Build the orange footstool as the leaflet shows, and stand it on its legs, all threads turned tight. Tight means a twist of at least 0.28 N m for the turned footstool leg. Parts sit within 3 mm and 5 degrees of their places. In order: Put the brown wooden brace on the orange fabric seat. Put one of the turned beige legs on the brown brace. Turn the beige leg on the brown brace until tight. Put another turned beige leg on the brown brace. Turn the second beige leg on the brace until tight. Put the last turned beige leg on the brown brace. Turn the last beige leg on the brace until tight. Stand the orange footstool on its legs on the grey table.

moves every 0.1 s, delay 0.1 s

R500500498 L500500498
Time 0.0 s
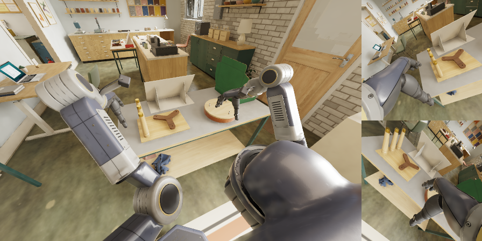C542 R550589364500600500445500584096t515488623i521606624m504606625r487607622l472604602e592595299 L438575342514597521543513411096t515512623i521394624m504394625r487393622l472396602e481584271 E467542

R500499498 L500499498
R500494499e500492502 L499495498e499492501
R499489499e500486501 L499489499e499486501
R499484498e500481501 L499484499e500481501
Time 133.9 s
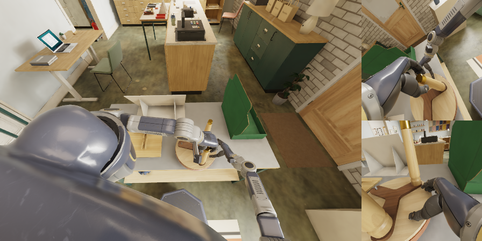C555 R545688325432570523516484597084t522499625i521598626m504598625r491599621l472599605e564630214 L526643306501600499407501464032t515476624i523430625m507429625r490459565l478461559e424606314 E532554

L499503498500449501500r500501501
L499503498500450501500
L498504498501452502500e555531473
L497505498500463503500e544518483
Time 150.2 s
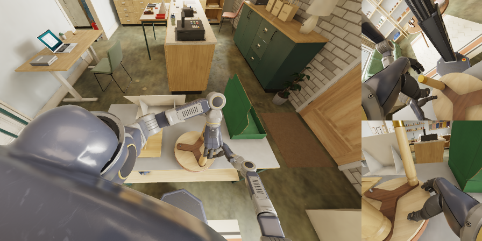C555 R544689325432570521516486598086t525497625i521598626m504598625r487600622l472599605e564630214 L521636308500600500498500600052t515486624i524420625m506419625r490460566l478461559e448609319 E532554

L455500516500482500500e450483505
L454503517500482500500e449480501
L455504518499482500500e450476498
L455504518499481501500e456480492
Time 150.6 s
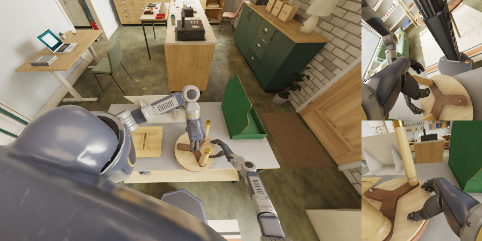C555 R545689325432570521517486598086t525497625i521598626m504598625r487600622l472599605e565630214 L502635316501600500471500596052t515486624i524420625m506419625r490460566l478461559e422602316 E532554

L455504518500481501500e465490483
L455504517500482500500e473498479
L455504517500482500500e479500479
L455504517500482501500e483499481
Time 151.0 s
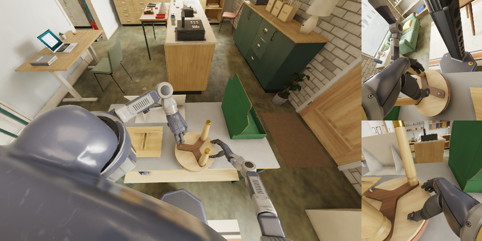C555 R545689325432570521517486598086t525497625i521598626m504598625r487600622l472599605e565630214 L483637324501600500445500583052t515486624i524420625m506419625r490460566l478461559e405600302 E532554

L456504517500482501500e487498483
L456503517500482500500e489497486
L456503517500482500500e491496489
L456504517500481501500e494496493
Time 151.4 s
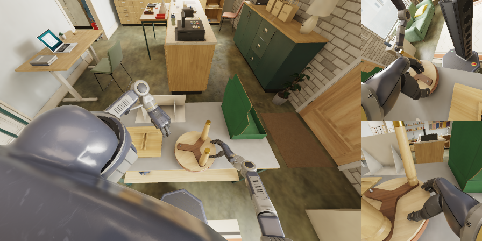C555 R545689325432570521517486598086t525497625i521598626m504598625r487600622l472599605e565630214 L463638332501600500424501565052t515486624i524420625m506419625r490460566l478461559e397600288 E532554

L456504517500481501500e495496496
L456503516500482500500e496495499
L456503516500482500500e497494502
L456503517500482501500e497493505
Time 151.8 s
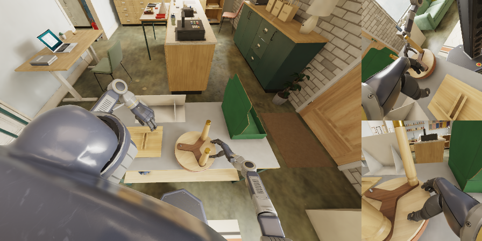C555 R545689325432570521517486598086t525497625i521598626m504598625r487600622l472599605e565630214 L444639340501600500408501540052t515486624i524420625m506419625r490460566l478461559e393599280 E532554

L457503517500482501500e498493508
L457503517500482501500e499495510
L457504517500482500500e501497512
L457504517500482500500
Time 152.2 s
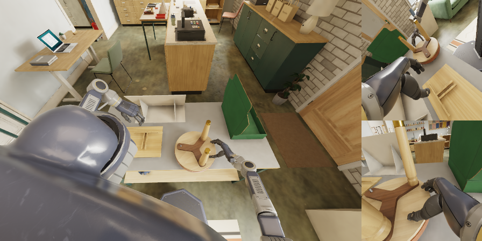C555 R545689325432570521517486598086t525497625i521598626m504598625r487600622l472599605e565630214 L424640349501600500401501513052t515486624i524420625m506419625r490460566l478461559e392598278 E532554

L457503517501482501500
L457503516501482501500
L457503516500482501500
L457503517500482501500e498486522
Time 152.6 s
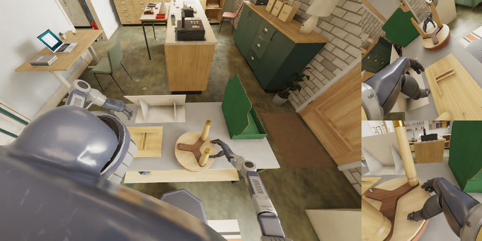C555 R545689325432570521517486598086t525497625i521598626m504598625r487600622l472599605e565630214 L405642357501600500401501484052t515486624i524420625m506419625r490460566l478461559e391596280 E532554

L457503517500482501500e499485524
L458503517500482501500e501486526
L460504516501482500500e502486526
L470507511501483500500
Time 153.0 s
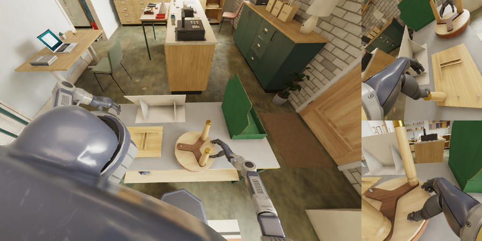C555 R545689325432570521517486598086t525497625i521598626m504598625r487600622l472599605e565630214 L386643365501600499410500457052t515486624i524420625m506419625r490460566l478461559e390589286 E532554

L483510506500486501500
L493512502500489501500
L499511499501492501500
L501506498
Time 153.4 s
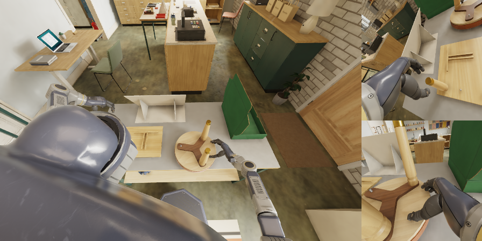C555 R545689325432570521517486598086t525497625i521598626m504598625r487600622l472599605e565630214 L378647368501600500420500440052t515486624i524420625m506419625r490460566l478461559e390591285 E532554

hold
L501500499500500500500
hold
hold
L500501498
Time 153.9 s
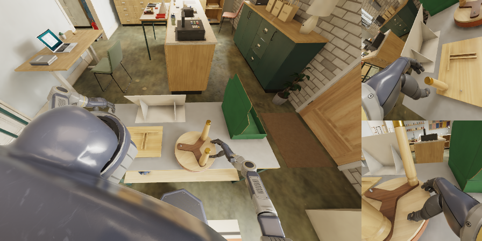C555 R545689325432570521517486598086t525497625i521598626m504598625r487600622l472599605e565630214 L379648368500600500421500439052t515486624i524420625m506419625r490460566l478461559e390592285 E532554

L500502498t500496500i500504500m500504500
L501509497t500488500i500512500m500512500
L502517497m500512500
L502520498t500489500i499511500m500512500
L501518498t500490500i499510500
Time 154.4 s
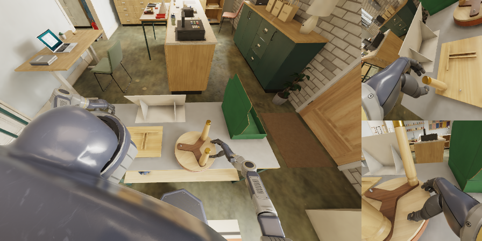C555 R545689325432570521517486598086t525497625i521598626m504598625r487600622l472599605e565630214 L379653368500600500421501439030t515476624i524431625m506431625r490460566l478461559e392594286 E532554

L500515498t500495500i500504500m500505500
L500511498t500501500i500499500m500501500
L501507498t502487496i499505498m499507497r500500498l501500499
Lt503473490i498513496m499513494r500500497l501500497
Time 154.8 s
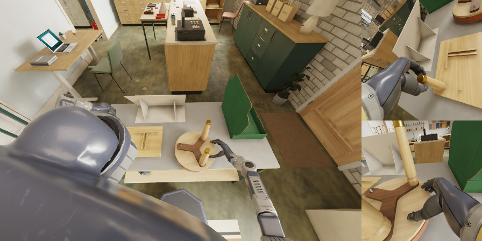C555 R545689325432570521517486598086t525497625i521598626m504598625r487600622l472599605e565630214 L379658368500600500421500439023t515473625i524435625m506435626r490460566l478461559e393595287 E532554

Lt505464484i497518494m499517492
Lr500500497l500500497
Li497519493m500518492r500500497
Lr500500497l500499498
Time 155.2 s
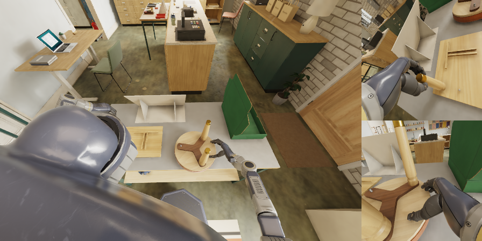C555 R545689325432570521517486598086t525497625i521598626m504598625r487600622l472599605e565630214 L379659368500600500421501439019t515469624i523435625m505436625r490460562l479460556e393595287 E532554

Li498519493r500500497l501499498
Lt503468486l501499498
Lt503469487i498518494m499517493r500499497l500499498
Lt502471488i497517495m499516493l500500498
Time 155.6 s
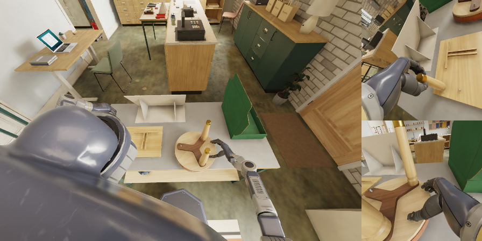C555 R545689325432570521517486598086t525497625i521598626m504598625r487600622l472599605e565630214 L379659368500600501421501439019t516470624i524436625m507436625r490460559l479459553e393595287 E532554

Lt502472489i497515495l500500498
Lt502473490m499514494r499499499l500499499
Lt502475490i498514495
L500500498t502475491m499513495r500499499
L500495498t502476491i498513496r500499499
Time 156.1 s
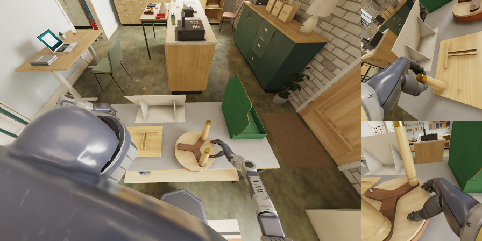C555 R545689325432570521517486598086t525497625i521598626m504598625r487600622l472599605e565630214 L379659368500600500421501439019t515470624i524436625m507436625r490458557l478458551e393595287 E532554

L500487498
L500476499r500499499
L501466499e494486504
L507457498500499500500
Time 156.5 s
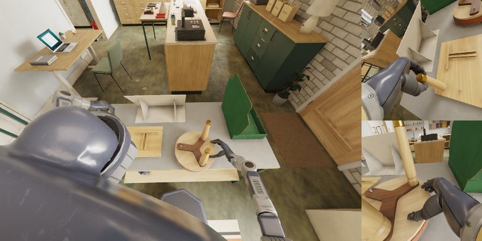C555 R545689325432570521517486598086t525497625i521598626m504598625r487600622l472599605e565630214 L379649368500600500421500439019t515470624i524436625m507436625r490457556l478458551e391593284 E532554

L515456498
L530471498500498500500
L544487499e504508497
L552496499500498499500e506511500
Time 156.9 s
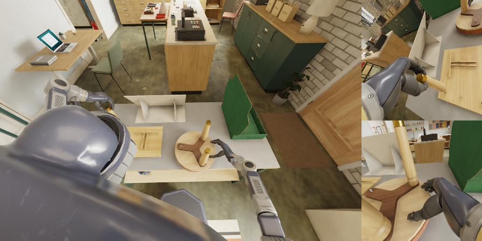C555 R545689325432570521516486598086t525497625i521598626m504598625r487600622l472599605e565630214 L392636368500600500423500437019t515470624i524436625m507436625r490457556l478458551e389594278 E532554

L553499499500498499500e507511504
L553499499500498499500e508511508
L552499498500498500500e508509511
L552499497500498500500e507507513
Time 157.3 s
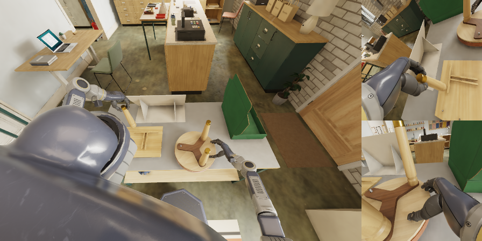C555 R545689325432570521516486598086t525497625i521598626m504598625r487600622l472599605e565630214 L415635368500600500425500434019t515470624i524436625m507436625r490457556l478458551e392599274 E532554

L552499495500498499500e507507515
L552499491500498499500e508507515
L551499488500498500500e509507515
L550500484500498500500e508507514
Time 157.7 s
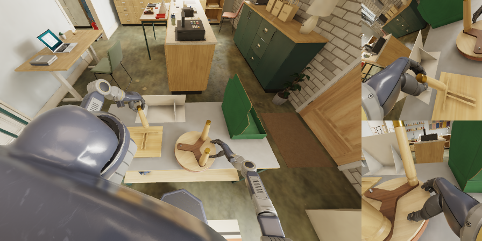C555 R545689325432570521516486598086t525497625i521598626m504598625r487600622l472599605e565630214 L438635365500600500427500432019t515470624i524436625m507436625r490457556l478458551e395604274 E532554

L549501479500498499500e509508514
L546500475500498499500e510509512
L543500472500498499500e511509513
L542501469500498500500e512510513
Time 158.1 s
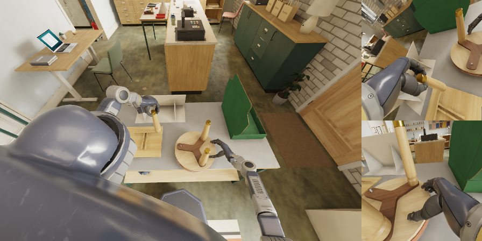C555 R545689325432570521517486598086t525497625i521598626m504598625r487600622l472599605e565630214 L460635355501600500429500429019t515470624i524436625m507436625r490457556l478458551e399609272 E532554

L541502468500498500500e513511515
L540502467500498500500e514511517
L539502467499498500500e516511520
L534502471499498500500e517510522
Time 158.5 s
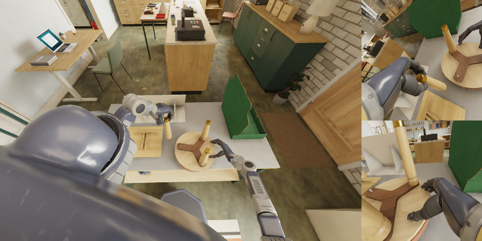C555 R545689325432570521517486598086t525497625i521598626m504598625r487600622l472599605e565630214 L478635342500600500432500427019t515470624i524436625m507436625r490457556l478458551e404614272 E532554

L528502475500498500500e517510523
L522502479e516509523
L517503483500499500500e516508522
L513504486e515507519
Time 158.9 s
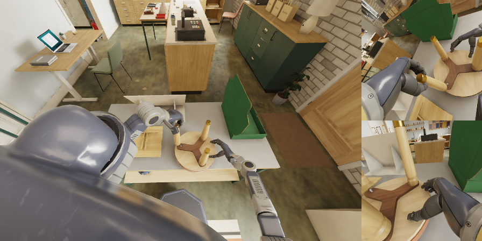C555 R545689325432570521517486598086t525497625i521598626m504598625r487600622l472599605e565630214 L490635333500600500434500425019t515470624i524436625m507436625r490457556l478458551e409617275 E532554

L510506489
L505509493
L500510496500499500500
L498507497
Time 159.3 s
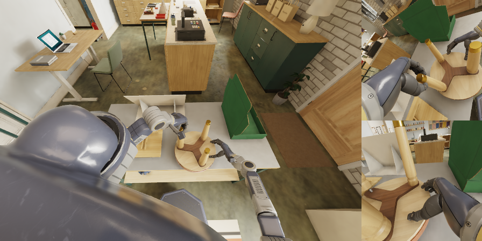C555 R545689325432570521517486598086t525497625i521598626m504598625r487600622l472599605e565630214 L493637330500600499434500425019t515470624i524436625m507436625r490457556l478458551e410618275 E532554

Lt503477492i497514495
hold
hold
hold
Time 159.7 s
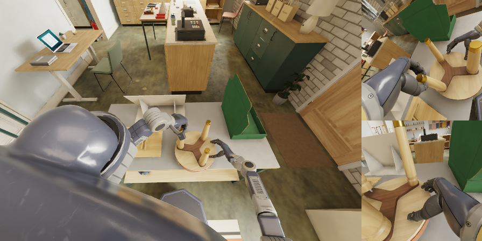C555 R545689325432570521517486598086t525497625i521598626m504598625r487600622l472599605e565630214 L493638330500600499434500424019t515471624i524436625m506437625r490457556l478458551e410618274 E532554

hold
L497501499t502475491
L497500499
hold
hold
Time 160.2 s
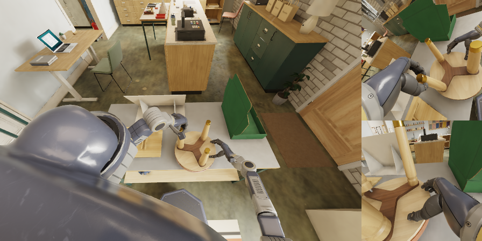C555 R545689325432570521517486598086t525497625i521598626m504598625r487600622l472599605e565630214 L493637330500600499434500424019t515471624i524436625m506437625r490457556l478458551e410618275 E532554

L498502498
Ll501503502
hold
hold
Ll502502502
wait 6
L497504500
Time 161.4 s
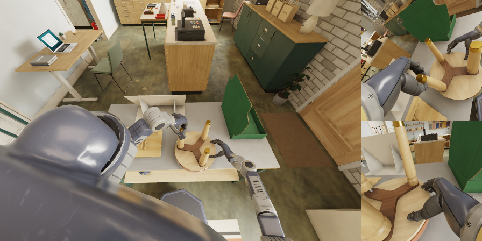C555 R545689325432570521517486598086t525497625i521598626m504598625r487600622l472599605e565630214 L493637330500600499434500424019t515471624i524436625m506437625r490457556l480462554e410618275 E532554

L497505501
L497506502
L498506502
L498505501
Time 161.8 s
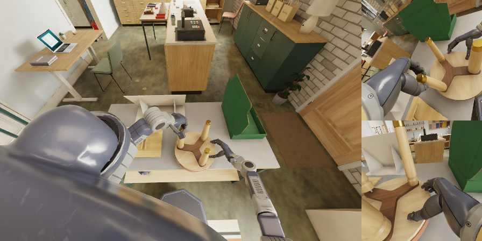C555 R545689325432570521517486598086t525497625i521598626m504598625r487600622l472599605e565630214 L493639332500600499434500425019t515471624i524436625m506437625r490457556l480462554e410618275 E532554

L498505499
L498505498
L497505498
L497504498e505501513
